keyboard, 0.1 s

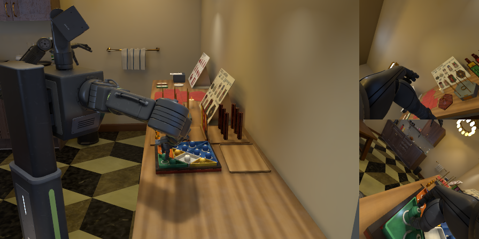R -63 552 1223, -8 98 19, -34 -21 92, 13, tips 14 20 104, 13 54 106, 6 37 53, -8 36 47, -18 35 43. L -511 208 1728, 57 76 30, -67 64 -36, 81, tips 13 10 103, 18 -89 104, 3 -90 105, -11 -90 102, -24 -88 86. Base. Camera 606, 0 31 95, 100 0 0

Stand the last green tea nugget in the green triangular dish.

R> f3 x13
